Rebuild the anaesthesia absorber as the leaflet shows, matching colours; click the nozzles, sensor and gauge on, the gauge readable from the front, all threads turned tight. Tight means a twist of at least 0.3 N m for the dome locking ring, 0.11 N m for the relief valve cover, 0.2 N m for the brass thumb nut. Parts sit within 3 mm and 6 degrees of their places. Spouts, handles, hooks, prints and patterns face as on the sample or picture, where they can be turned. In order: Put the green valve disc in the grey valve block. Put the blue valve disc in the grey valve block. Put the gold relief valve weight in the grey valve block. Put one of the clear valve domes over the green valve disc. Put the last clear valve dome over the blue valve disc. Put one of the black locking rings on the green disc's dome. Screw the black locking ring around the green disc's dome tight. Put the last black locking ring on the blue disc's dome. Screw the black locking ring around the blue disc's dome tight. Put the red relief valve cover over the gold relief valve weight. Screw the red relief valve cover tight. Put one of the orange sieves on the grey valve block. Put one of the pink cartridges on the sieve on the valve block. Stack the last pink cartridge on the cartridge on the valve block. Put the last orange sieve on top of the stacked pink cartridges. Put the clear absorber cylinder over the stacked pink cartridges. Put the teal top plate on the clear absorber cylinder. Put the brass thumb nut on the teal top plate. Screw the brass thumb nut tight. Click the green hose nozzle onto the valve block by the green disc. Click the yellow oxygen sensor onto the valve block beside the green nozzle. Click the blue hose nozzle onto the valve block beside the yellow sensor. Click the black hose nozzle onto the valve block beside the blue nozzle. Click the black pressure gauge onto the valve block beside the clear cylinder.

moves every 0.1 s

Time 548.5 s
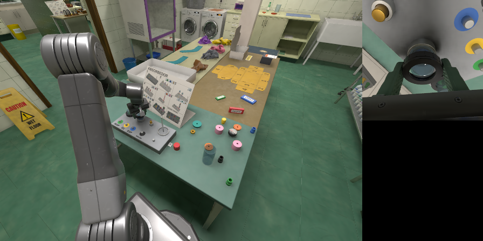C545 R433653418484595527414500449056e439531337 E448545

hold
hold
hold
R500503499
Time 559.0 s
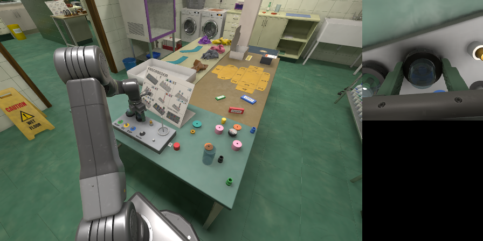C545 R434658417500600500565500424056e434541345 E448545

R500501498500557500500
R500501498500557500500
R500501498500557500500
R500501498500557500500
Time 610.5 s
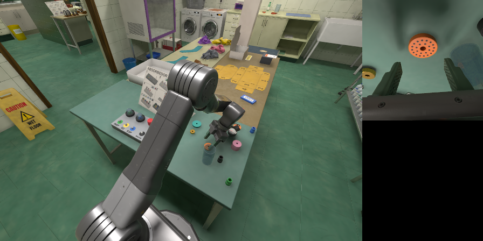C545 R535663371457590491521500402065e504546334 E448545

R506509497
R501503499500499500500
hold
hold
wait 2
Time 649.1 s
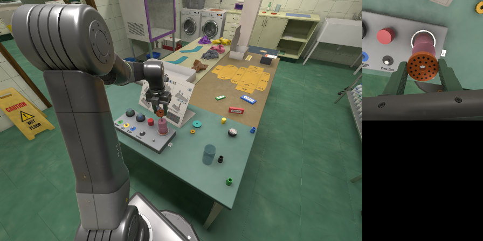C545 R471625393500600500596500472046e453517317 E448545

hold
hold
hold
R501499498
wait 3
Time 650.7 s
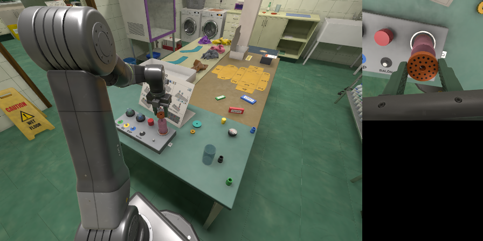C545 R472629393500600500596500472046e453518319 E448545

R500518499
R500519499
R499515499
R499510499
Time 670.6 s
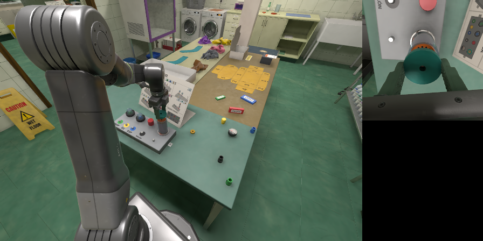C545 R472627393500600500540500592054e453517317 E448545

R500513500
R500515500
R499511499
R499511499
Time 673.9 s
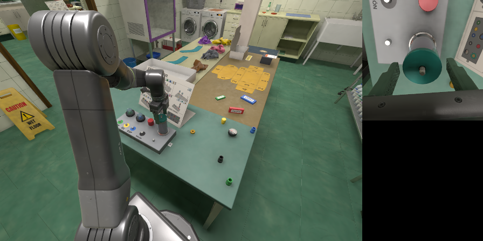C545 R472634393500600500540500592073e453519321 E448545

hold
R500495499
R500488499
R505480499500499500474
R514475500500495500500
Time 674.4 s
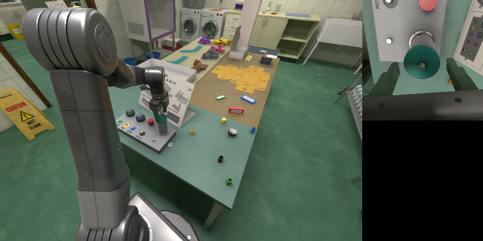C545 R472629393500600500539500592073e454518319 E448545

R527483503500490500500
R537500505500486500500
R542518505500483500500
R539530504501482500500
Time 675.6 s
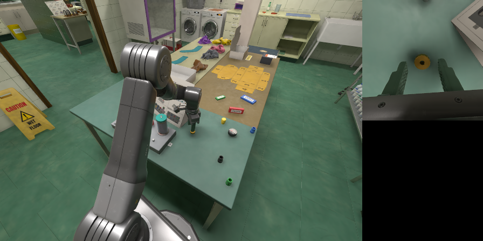C545 R514661398499600499471500596047e477538341 E448545

R507514501501496500500
R502506499501498500500
hold
hold
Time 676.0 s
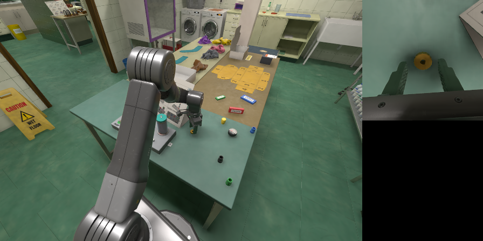C545 R516664398500600500467500594047e479541343 E448545

R500499500
R500502500
R499508499
R499512499
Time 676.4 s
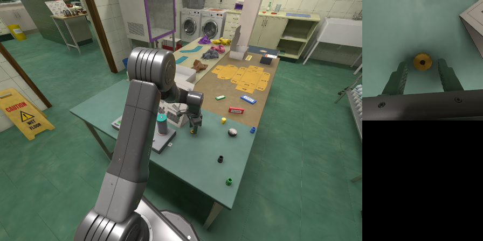C545 R516666398500600500467500595047e479542344 E448545

R499513499
R500510500
hold
hold
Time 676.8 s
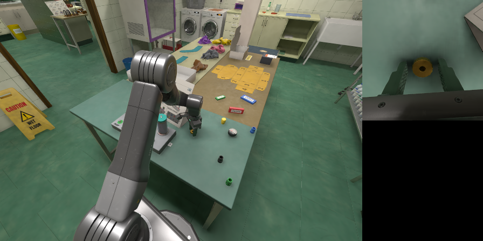C545 R516670398500600500467500595047e480544346 E448545

R499499499500500500460
R499500499500500500460
R499500499500500500460
hold
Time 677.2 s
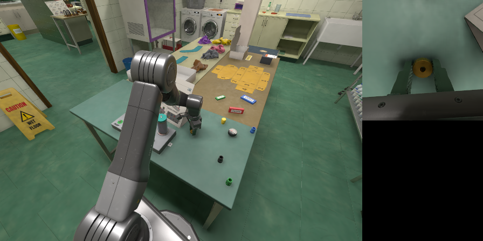C545 R516670398500600500467500595029e480544346 E448545

R500499499500500500470
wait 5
R498491499
R496481499500499500500
R489470498500494500500
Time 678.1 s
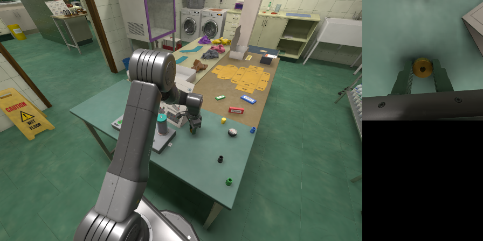C545 R515668398500600500467500594029e479542344 E448545

R482462497500489500500
R475458496500485500500
R471458495500482500500
R469458495500481500500
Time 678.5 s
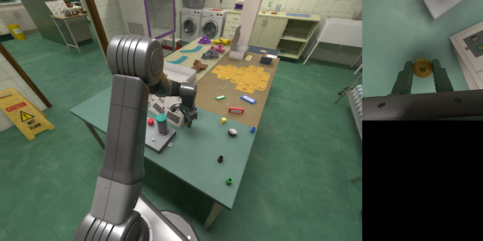C545 R507652397500600500451500587029e471531335 E448545

R469458495500482500500
R469458495500482500500
R468459495499481500500
R466462495499481500500
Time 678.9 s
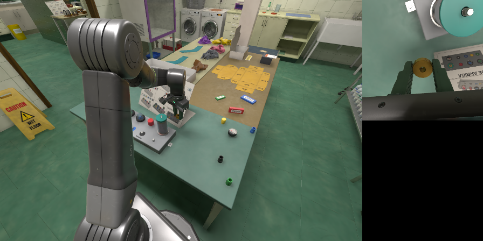C545 R492632395500600500426500568029e462522324 E448545

R464467495500482501500
R462478494500483501500
R463490494500484500500
R471501495500488500500
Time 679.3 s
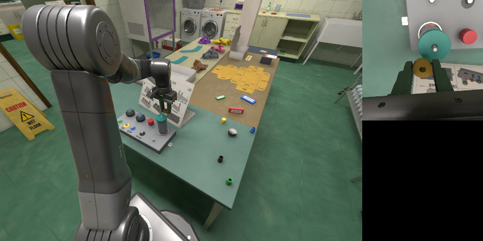C545 R477623393500600500412500547029e455517317 E448545

R481506496500493500500
R491505498500497501500
R497502499
hold
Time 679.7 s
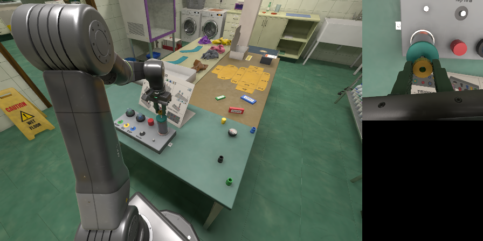C545 R472625393500600500409500541029e453517316 E448545

hold
R499502499
R499506498
R500507498
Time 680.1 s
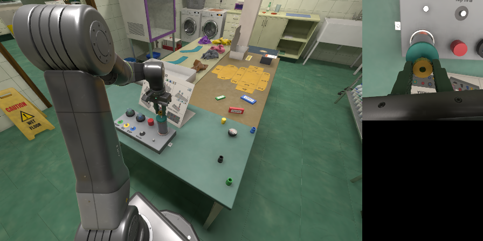C545 R472626393499600500409500541029e453517317 E448545

R500505499
hold
R500500499
hold
hold
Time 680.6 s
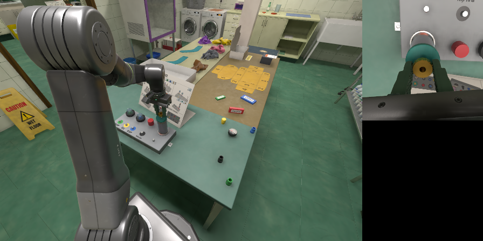C545 R472628392500600500409500541029e454518318 E448545

R499503499
R499506499
hold
R500501499
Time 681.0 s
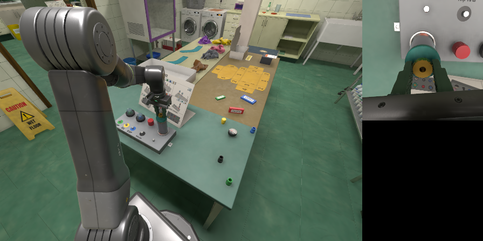C545 R472630392500600500409500541029e453518319 E448545

hold
hold
R500500500500520500500
R500500500500541500500
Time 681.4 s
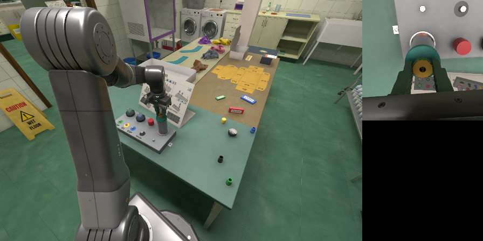C545 R472630393500600500418500558029e454518319 E448545

R500500500500552500500
R500500500500555500500
R500500500500556500500
R500500500500557500500
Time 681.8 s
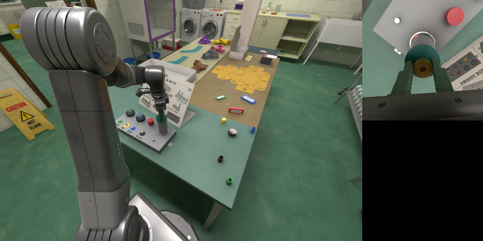C545 R472630393499600500485500599029e454518319 E448545

R500500499500557500500
R500500499500557500500
R500500499500556500500
R500500499500556500500
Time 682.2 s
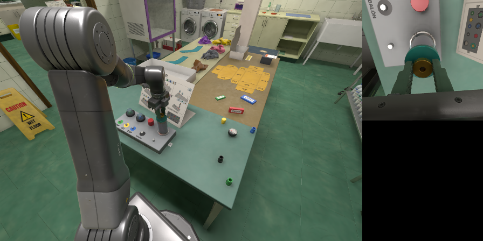C545 R472630393500600501563500578029e454518319 E448545

R500500499500556500500
R500500499500556500500
R500500499500556500500
R500500499500557500500
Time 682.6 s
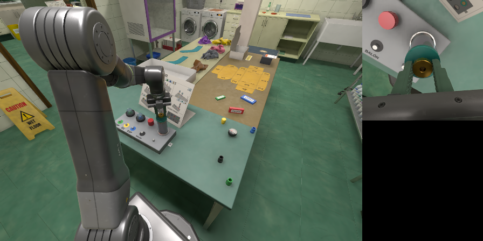C545 R472630393500600501600500506029e453518319 E448545

R500500499500557500500
R500500499500556500500
R500500499500556500500
R500500499500556500500
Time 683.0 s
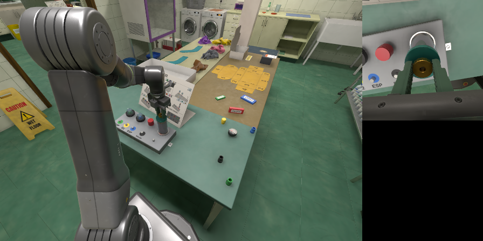C545 R472630393501600500572500430029e453518319 E448545

R500500499500556500500
R500500499500556500500
R500500499500556500500
R500500499500557500500
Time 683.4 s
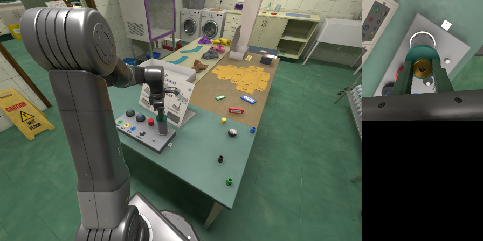C545 R472630393501600500497500400029e453518319 E448545

R499500499500557500500
R499500499500556500500
R499500499500556500500
R499500499500556500500
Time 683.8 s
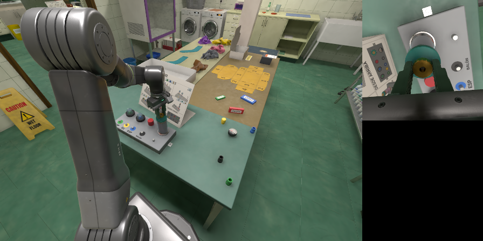C545 R472630393500600499424500435029e453518319 E448545

R499500499500554500500
R500500499500548500500
R500500499500530500500
hold
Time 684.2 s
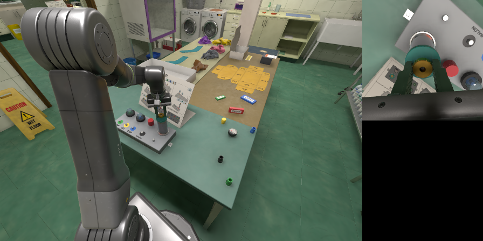C545 R472630392500600499401500486029e454518319 E448545

hold
hold
R500500500500500500510
hold
hold
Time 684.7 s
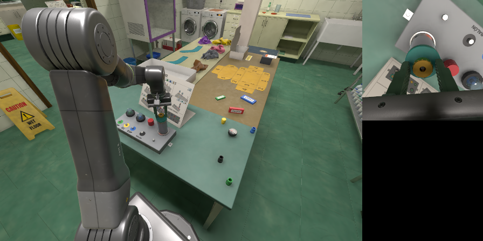C545 R472630393500600499401500486039e454518319 E448545

hold
R499498498501492500500
R499497498501479500500
R499498499500464500500
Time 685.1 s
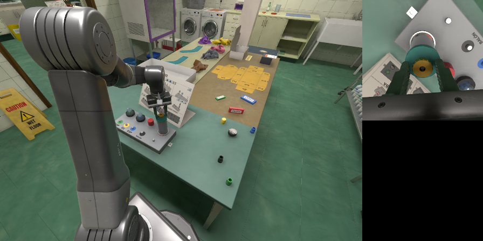C545 R472630392500600500404500472039e453518319 E448545

R500499500500452500500
R500499499500446500500
R500499499500445500500
R500500499500444500500
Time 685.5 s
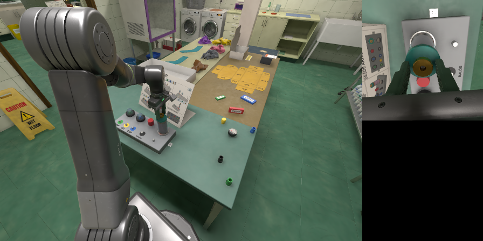C545 R472630393500600500458500409039e453518319 E448545

R500500499500444500500
R500499499500444500500
R499499499500444500500
R499499499500443500500
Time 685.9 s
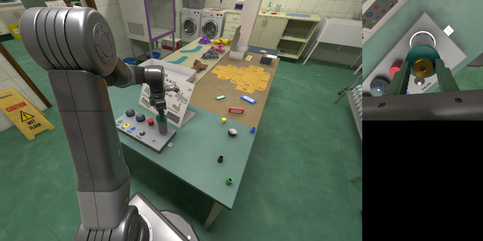C545 R472630393500600500529500404039e453518319 E448545

R500499499500443500500
R500499499500444500500
R500500499500444500500
R500500499500444500500
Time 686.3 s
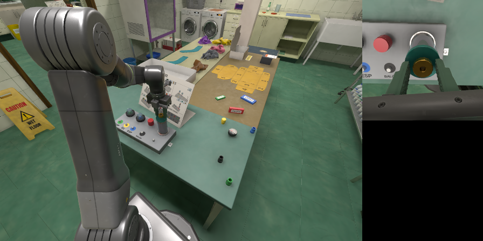C545 R472630393500600500594500467039e453518319 E448545

R500499499500444500500
R499499499500444500500
R499499499500444500500
R500500499500444500500
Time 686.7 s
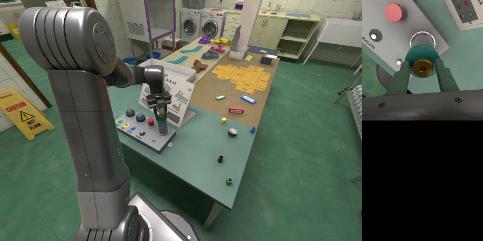C545 R472630393500600500588500547039e453518319 E448545

R500500499500444500500
R500499499500444500500
R499499499500444500500
R500499498500444500500
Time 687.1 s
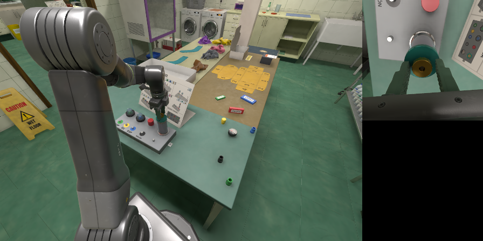C545 R472630393500600500525500597039e453518319 E448545

R500499498500443500500
R500499499500443500500
R499500499500444500500
R499500499500449500500
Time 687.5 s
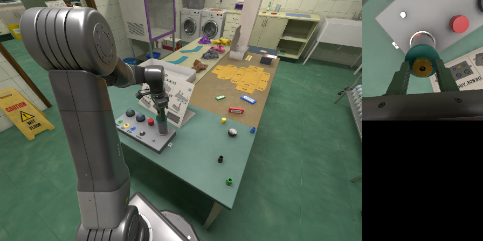C545 R472630393500600499446500584039e453518319 E448545

R500499499500457500500
R500499499500471500461
R500499499500487501500
hold
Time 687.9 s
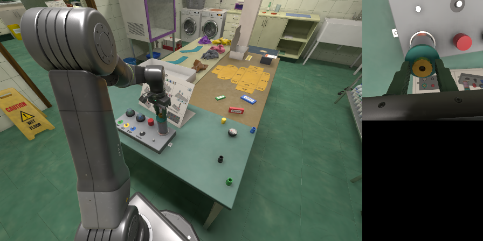C545 R472630393499600499420500560030e453518319 E448545

R500500499501500500500
hold
R500500499500500500500
hold
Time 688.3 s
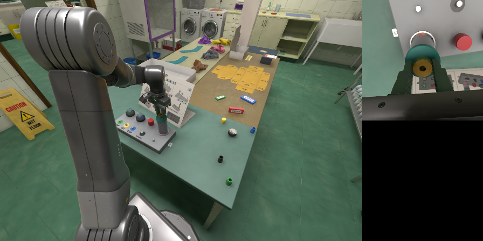C545 R472630393500600500420500560029e454518319 E448545

hold
R500500499500514500500
R500500499500530500500
R500500499500543500500
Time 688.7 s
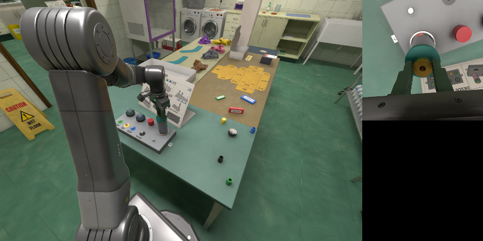C545 R472630393499600500440500580029e454518319 E448545

R500500499500552500500
R500500499500556500500
R500500499500556500500
R500500499500556500500
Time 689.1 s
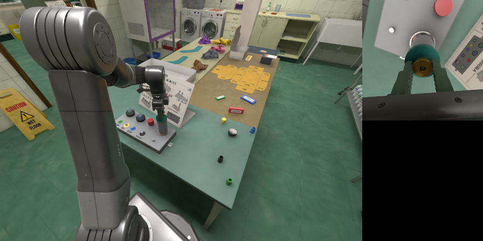C545 R472630393499600500517500598029e454518319 E448545

R500500499500556500500
R500500499500556500500
R500500499500556500500
R500500499500556500500
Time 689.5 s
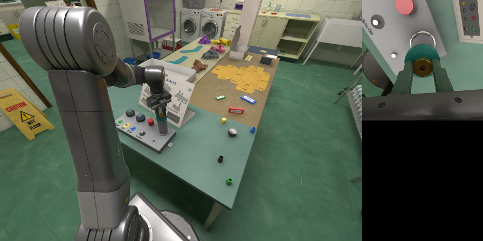C545 R472630393500600500578500562029e454518318 E448545

R500500499500556500500
R500500499500557500500
R500500499500557500500
R500500499500556500500
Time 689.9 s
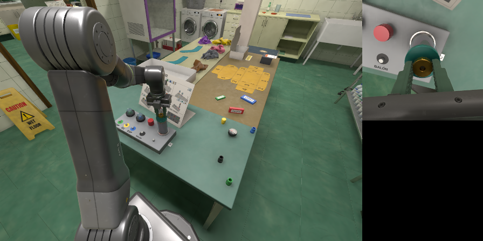C545 R472630393500600500596500473029e453518318 E448545

R500500499500556500500
R500500499500556500500
R500500499500556500500
R500500499500556500500
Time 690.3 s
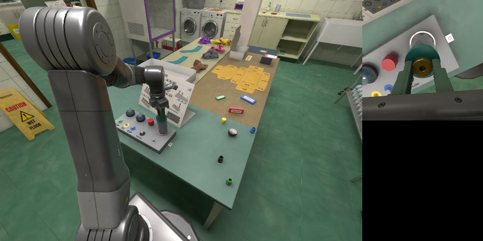C545 R472630393500600500546500411029e453518319 E448545

R500500499500556500500
R500500499500557500500
R500500499500557500500
R500500499500556500500
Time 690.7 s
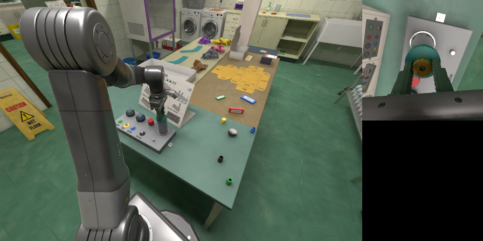C545 R472630393500600500465500406029e453518319 E448545

R500500499500556500500
R500500499500556500500
R500500499500555500500
R500500499500548500500
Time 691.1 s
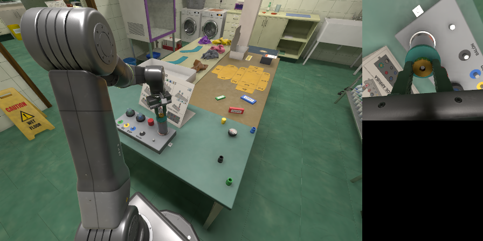C545 R472630393500600499408500461029e454518319 E448545

R500500499500537500500
R500500499500521500500
hold
R500500499500501500500
